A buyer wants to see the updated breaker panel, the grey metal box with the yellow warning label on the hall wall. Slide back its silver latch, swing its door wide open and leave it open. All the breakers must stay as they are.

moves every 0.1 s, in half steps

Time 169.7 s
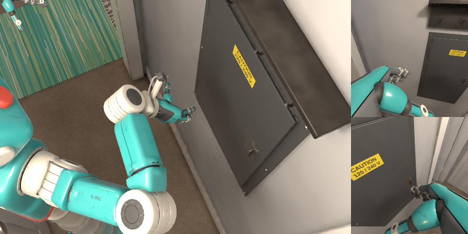C570 R506705338531560574570538440063t510492581i514569582m503570583r492570580l481569568e491682273 L427689379568557454446498416063t510508581i514431582m503430583r492430580l481431568e360711370

R497502497t500501500i500499500m500499500r500499500l500499500 L497502497
R505512492499502498500t500512501i500488501m500488500r500488500l500491504 L492502496
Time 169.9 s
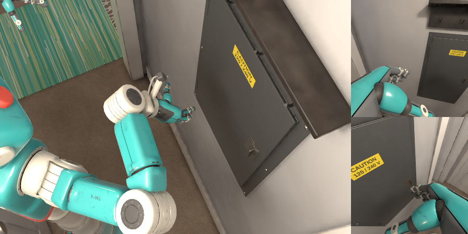C570 R507706338531560574570538440063t510493582i514568582m503569583r492569580l482567568e491682273 L427689379568557454446498416063t510508581i514431582m503430583r492430580l481431568e360711370

R517530483497504499500t500514501i500487501 L488502496500498500500
R531550475495508498500t500512500i500488500m500488500r500489500l500492503 L483502496
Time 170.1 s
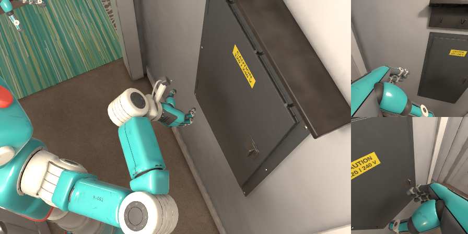C570 R509709336533561572569537438045t510504582i514558583m503559583r492559580l481561571e492684272 L425689379569557455447498416063t510508581i514431582m503430583r492430580l481431568e359711370

R546568468493512494500t500510500i500490500m500488500r500489500l500491501 L481500494500498500500
R556580466492514495500t500501500i500499500m500496500r500494500 L478500493500496500500
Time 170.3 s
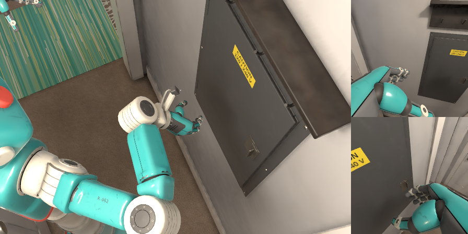C570 R515717333537562569567534434034t510509582i514552583m503553583r492553581l482555572e494689270 L424688379569557456447498415063t510508581i514431582m503430583r492430580l481431568e357711369

R560584467492516495500t501517497i500492499m500494499r500493500l500492500 L476502494501496502500
R561586464491518493500t500505500i500496500m500496500 L471502496501496502500
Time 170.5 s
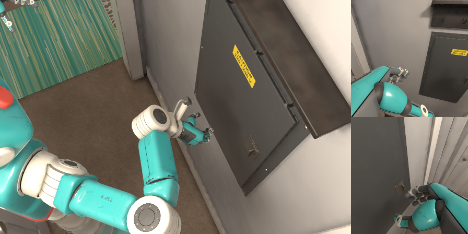C570 R522726330543563565563530429025t510515582i514550583m503551582r492550581l481551572e494691270 L421688378569558457449497414063t510508581i514431582m503430583r492430580l481431568e355711369

R560586465492518490500t501519495i500487498m500493499 L468502495500496500500
R558588466492516490500t500499500i500499500m500499500 L468502495500496500500
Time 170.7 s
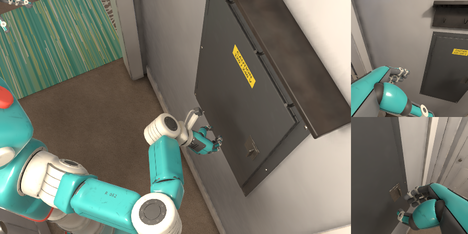C570 R529736326549563560560526424013t510522580i514544582m503547582r492548581l481549572e495693271 L418688378570558458450497413063t510508581i514431582m503430583r492430580l481431568e353711368

R558588466492516490500t500495501m500500501 L472500493501496502500
R556584466494516489500m500501500 L476500494
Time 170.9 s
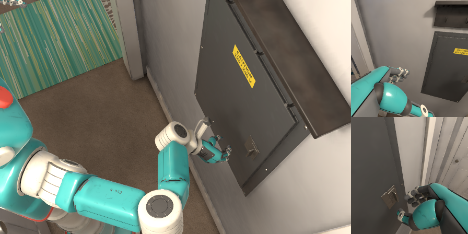C570 R536745323555563555556521420020t510517582i514546583m503548583r492548581l481549572e497697272 L415688378570558459451497413063t510508581i514431582m503430583r492430580l481431568e351711367

R549580467496516489500i500502500 L481502494500498500500
R539566473496514489500 L483502496500498500500
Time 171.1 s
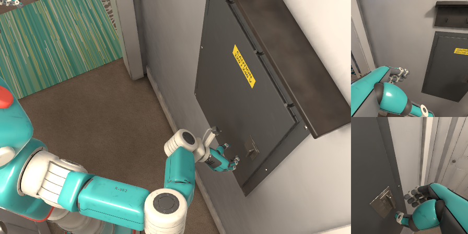C570 R542753320560561551552518417023t510514582i514547583m503548582r492548581l481549572e499703274 L414688378570558459452497412063t510508581i514431582m503430583r492430580l481431568e349711366

R526548479497510491500 L483502496501498502500
R512528487
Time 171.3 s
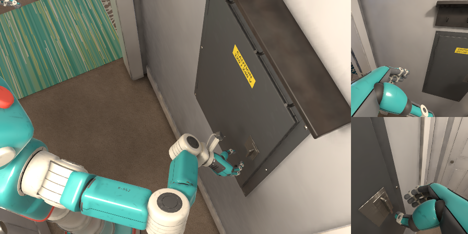C570 R545758318564560548550515415024t510514582i514548583m503548582r492548581l481549572e499708275 L413688378570559460453497412063t510508581i514431582m503430583r492430580l481431568e348711365

R502512495499502498500 L492502496500498500500
hold
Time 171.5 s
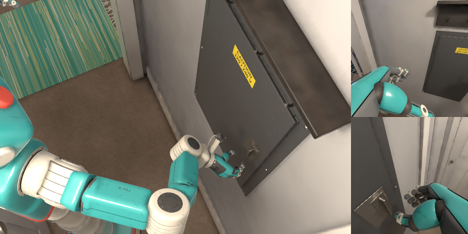C570 R545758318564560548550515414024t510514582i514548583m503548582r492548581l481549572e500709275 L413688377570559460453497412063t510508581i514431582m503430583r492430580l481431568e348711365

hold
hold
R497500497
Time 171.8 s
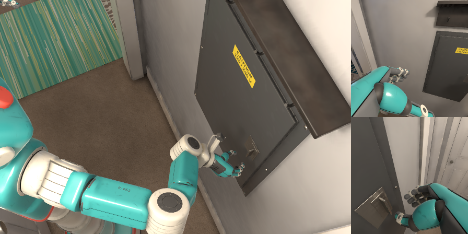C570 R545758318564560548550515414024t510514582i514548583m503548582r492548581l481549572e500709275 L413688377570559460453497412063t510508581i514431582m503430583r492430580l481431568e348711365

L495504498
L492506496
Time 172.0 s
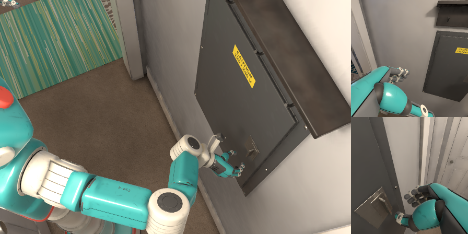C570 R545758318564560548550515415024t510514582i514548583m503548582r492548581l481549572e500709275 L412688377570559460453497412063t510508581i514431582m503430583r492430580l481431568e348711365

hold
hold
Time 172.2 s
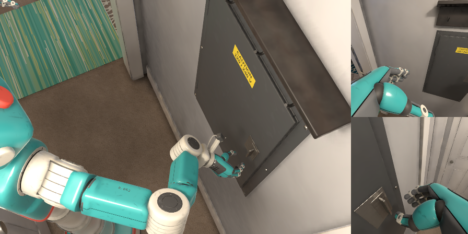C570 R545758318564560548550515415024t510514582i514548583m503548582r492548581l481549572e500709275 L412688377570559460453497412063t510508581i514431582m503430583r492430580l481431568e348711365

hold
R512514510t500503500i500497500m500497500r500496500l500497500 L497502497
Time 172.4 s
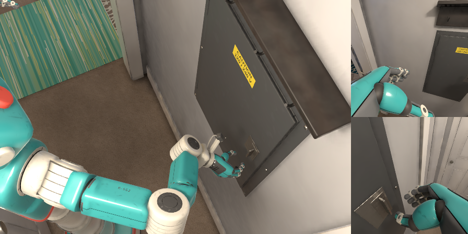C570 R545758318564560548550515415024t510514582i514548583m503548582r492548581l481549572e500709275 L412688377570559460453497412063t510508581i514431582m503430583r492430580l481431568e348711365

R527526520t501514497i500494499
R532530522t500503500i500497500r500497500
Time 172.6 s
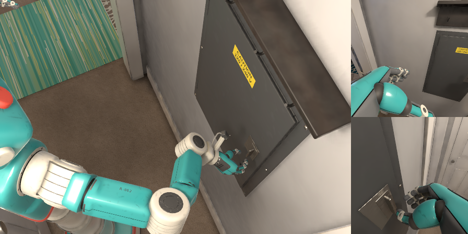C570 R549762321564560548550515414013t511521581i514544582m503545582r492545581l481547572e500714277 L412688377570559460453497412063t510508581i514431582m503430583r492430580l481431568e348711365

R529528521502500499500t501516495i500493498m500496499
R521522516t499495501i500501501m500500501
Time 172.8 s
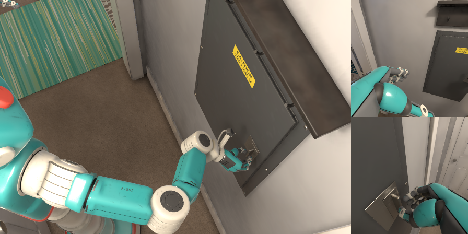C570 R552765323564560548550516415007t511526580i514541582m503543582r492545581l481546572e499720279 L412688377570559460453497412063t510508581i514431582m503430583r492430580l481431568e348711365

R512516510m500500501
R506510504t500491502
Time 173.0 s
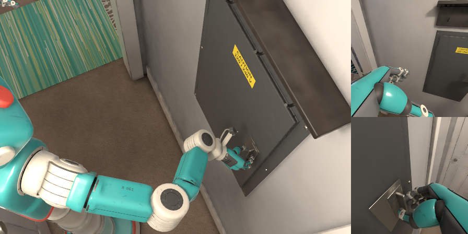C570 R554766324564560548550516415015t510519582i514543583m503544583r492545581l481546572e499723281 L412688377570559460453497412063t510508581i514431582m503430583r492430580l481431568e348711365

Rt500496501
Rt500499500
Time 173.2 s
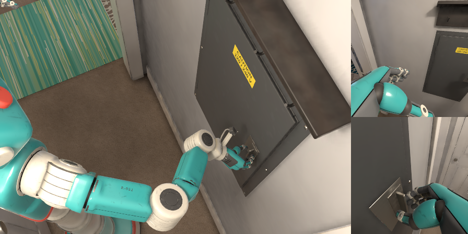C570 R554766324564560548550516415017t510517582i514543583m503544583r492545581l481546572e499724281 L412688377570559461453497412063t510508581i514431582m503430583r492430580l481431568e348711365

Rt500506500i500495500m500494500r500494500l500495500
hold
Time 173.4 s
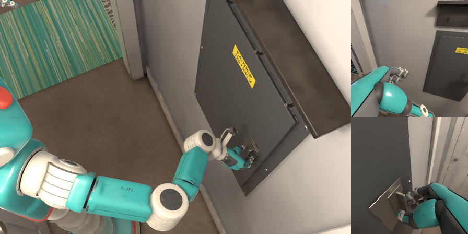C570 R554766324564560548550516415012t510520582i514541583m503541583r492542581l481544572e499724281 L412688377570559460453497412063t510508581i514431582m503430583r492430580l481431568e348711365

Ri500494500m500494500r500494500l500495500
Rt500505500i500494500r500494500l501495500
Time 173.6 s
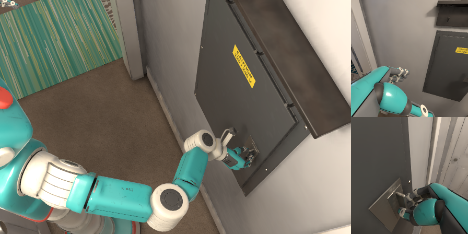C570 R554766324564560548550516415006t510523582i514539583m503539584r492538581l481541572e499724281 L412688377570559460453497412063t510508581i514431582m503430583r492430580l481431568e348711365

Rt500505500i500494500m500499499r500494500l500495500
Rt500505500i500499499l500495500
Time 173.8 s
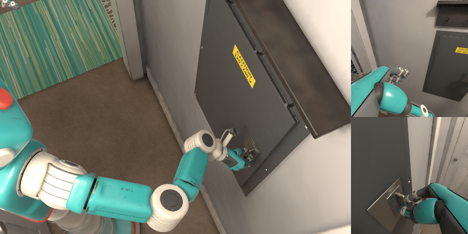C570 R554766324564560548550516415003t510525583i514537584m503539583r492534581l482538572e499724281 L412688377570559460453497412063t510508581i514431582m503430583r492430580l481431568e348711365

R497502503t500505500i500496499m500497499r500494499l500494500
R495502510t503520490i499485494m500492497l501494500
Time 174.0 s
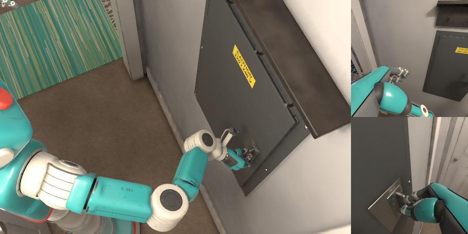C570 R554766324564560548549515414002t510526583i514537584m502539583r492531580l481534572e499724281 L412688377570559460453497412063t510508581i514431582m503430583r492430580l481431568e348711365

R492502518500500500500t506534473i498475485m501487493
R489502521t510538458i497470478m501484490
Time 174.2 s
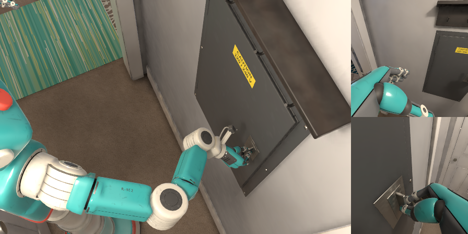C570 R553766326565560548549515414000t510528582i514537584m501538583r492529580l482531572e499725282 L412688377570559460453497412063t510508581i514431582m503430583r492430580l481431568e348711365

R489500521t509537460
R489502517t509536461m502483490
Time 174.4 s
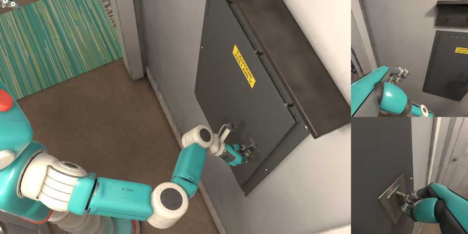C570 R552766327565560547549515414000t511529582i514537584m503539583r492529580l482531572e499726284 L412688377570559461453497412063t510508581i514431582m503430583r492430580l481431568e348711365

R489500511t508536462i497469477
R478500504503502501500
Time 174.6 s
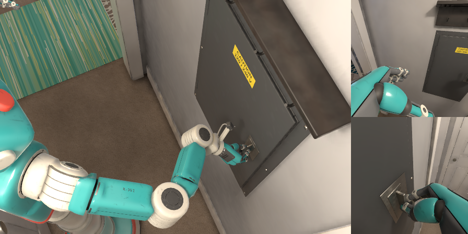C570 R552766327565560547549515414000t511529581i514538584m503539583r492529580l482531572e498727284 L413688377570559461453497412063t510508581i514431582m503430583r492430580l481431568e348711365

R467500497503506501500
R451500488503508501500
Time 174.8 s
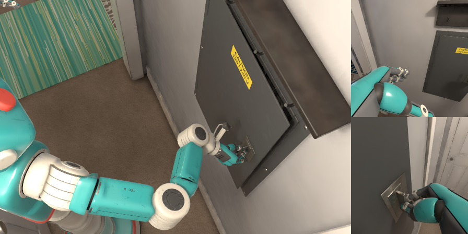C570 R548766326566560545546516412000t511530581i514538584m503540583r492529580l482531572e499726283 L413688377570559461453497412063t510508581i514431582m503430583r492430580l481431568e347711365

R441500479503510501500t507534464i497468476m500481489
R435500475505512502500
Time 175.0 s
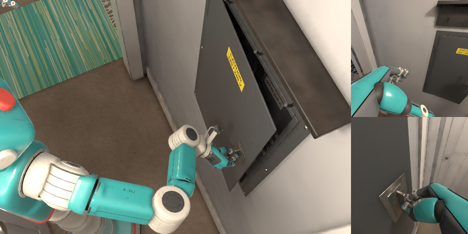C570 R542766324568560542542516411000t511529581i514538584m503539583r492529580l482531572e499724281 L412688377570559461453497412063t510508581i514431582m503430583r492430580l481431568e347711364

R436500472505512502500
R444502476505510502500
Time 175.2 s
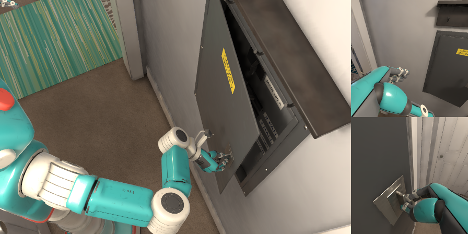C570 R536766321569560540537518409000t511528581i514537584m503539583r492529580l482531572e499722279 L412688377570559461453497412063t510508581i514431582m503430583r492430580l481431568e347711364

R457502482505508502500t505531475i498474485m500486492
R475500490t501513494i499491497m500495498
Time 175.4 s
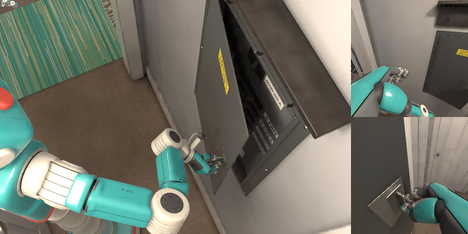C570 R532766319570560539534519408000t511528581i514537584m504538583r492529580l482531572e499721278 L412688377570559460453497412063t510508581i514431582m503430583r492430580l481431568e348711365

Rt500500499i500502500m500502500r500501500l500501500
Rt500498499i500504500m499504500r500504500l499503500
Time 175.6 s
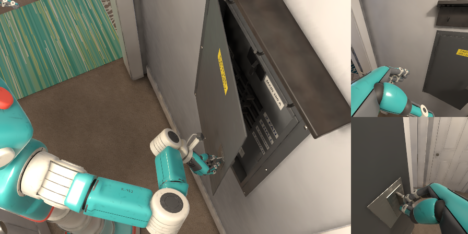C570 R532766319570560539534520408004t511527581i514540584m503540583r492530580l482531572e499720278 L412688377570559460453497412063t510508581i514431582m503430583r492430580l481431568e348711365

Rt500496499i500505500m500506500r500506500l500505500
Rt500491500i500506499m500507500r500511500l500513500
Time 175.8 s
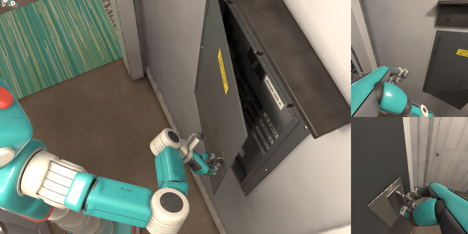C570 R532766319570560539535520408009t511524581i514542584m503543583r492534580l482535572e499720278 L412688377570559460453497412063t510508581i514431582m503430583r492430580l481431568e348711365

R497502497t500492501m500504500r500508500l500511500
Rt499495501i500502499m500499499r500508500l500507500
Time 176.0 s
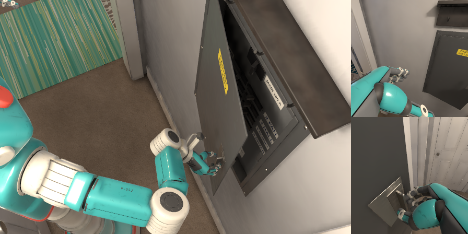C570 R532766319570560539535520408017t511519581i514545583m503546583r492540580l482543572e499720278 L412688378570559460453497412063t510508581i514431582m503430583r492430580l481431568e348711365

Rt499499501i500499500l500503500
hold
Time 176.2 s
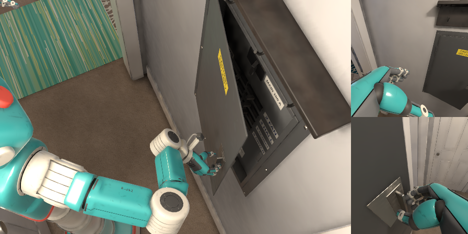C570 R532766319570560539535520408017t510518582i514545583m503544582r492543580l482544572e499720278 L412688377570559460453497412063t510508581i514431582m503430583r492430580l481431568e348711365

hold
Ri500499500
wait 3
R495502498
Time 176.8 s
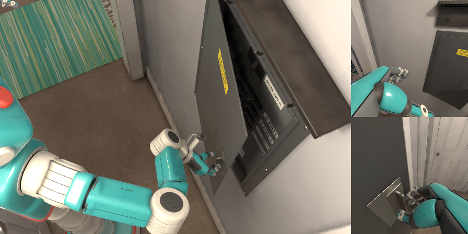C570 R532766319570560539535520408015t510518582i514543583m503544582r492543580l482545572e499720278 L412688377570559460453497412063t510508581i514431582m503430583r492430580l481431568e348711365

R494502496
hold
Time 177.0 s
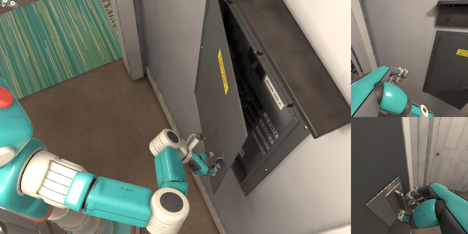C570 R531766319570560539535520408015t510518582i514543583m503544582r492543580l482545572e499720277 L412688377570559460453497412063t510508581i514431582m503430583r492430580l481431568e348711365

hold
hold
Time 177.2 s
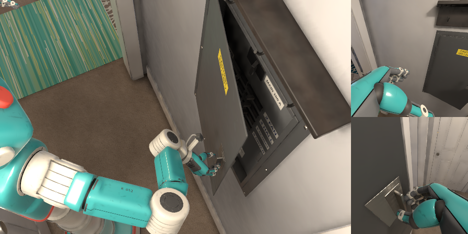C570 R531766319570560539535520408015t510518582i514543583m503544582r492543580l482545572e499719277 L412688377570559460453497412063t510508581i514431582m503430583r492430580l481431568e348711365

R476502492502496506500
R456504484506490511500
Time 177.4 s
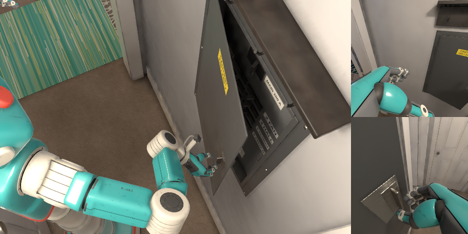C570 R528766318567561542536522409015t510518582i514543583m503544582r492543580l482545572e499718277 L412688377570559460453497412063t510508581i514431582m503430583r492430580l481431568e348711365

R465512468510484515500
R483518453513482523500
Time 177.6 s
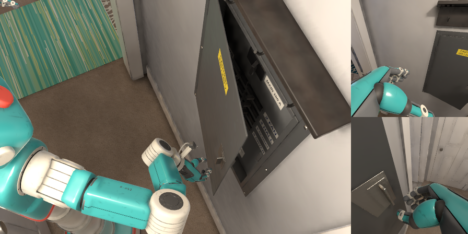C570 R525768315560564549540528413015t510518582i514543583m503544582r492543580l482545572e500712275 L412688377570559460453497412063t510508581i514431582m503430583r492430580l481431568e348711365

R497522446512480527500
R508522446512478527500
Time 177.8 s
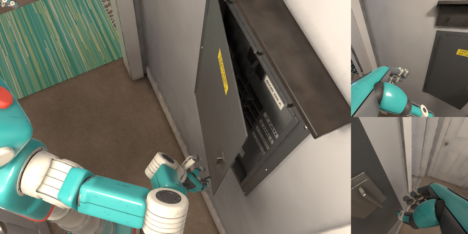C570 R525770309549567556544537418015t510518582i514543583m503544582r492543580l482545572e499703275 L412688377570559460453497412063t510508581i514431582m503430583r492430580l481431568e348711365

R515518454513478523500
R516516462513482519500
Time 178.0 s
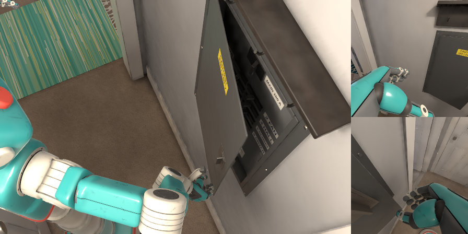C570 R527772305539568562546544423015t510518582i514543583m503544582r492543580l482545572e498697274 L412688377570559460453497412063t510508581i514431582m503430583r492430580l481431568e348711365

R522514468513482517500e486494467
R538516475516476515500e484514452
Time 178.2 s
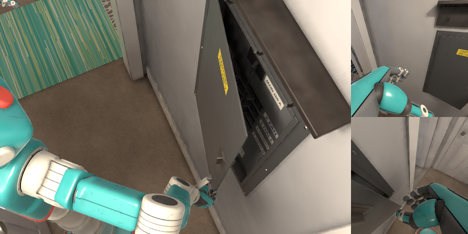C570 R530773302530566568549551429015t510518582i514543583m503544582r492543580l482545572e496696271 L412688378570559460453497412063t510508581i514431582m503430583r492430580l481431568e348711365

R552520485519472512500e491528465
R564520495520470508500e501540487
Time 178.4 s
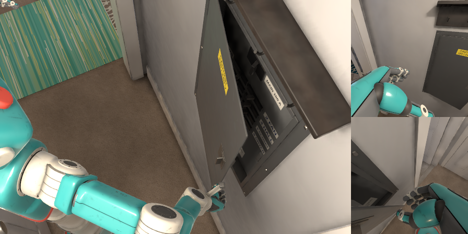C570 R536775301520562576554558438015t510518582i514543583m503544582r492543580l482545572e496700267 L412688377570559460453497412063t510508581i514431582m503430583r492430580l481431568e348711365

R567516509523470504500
R556514520524470502500
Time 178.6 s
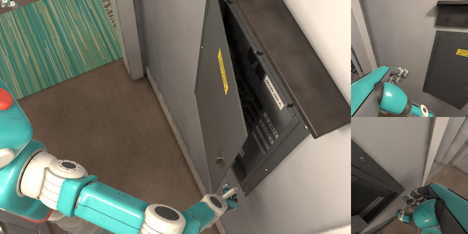C570 R543776303510555583559563450015t510518582i514543583m503544582r492543580l482545572e497705268 L412688377570559460453497412063t510508581i514431582m503430583r492430580l481431568e348711365

R538516522522470501500
R521514526520468501500
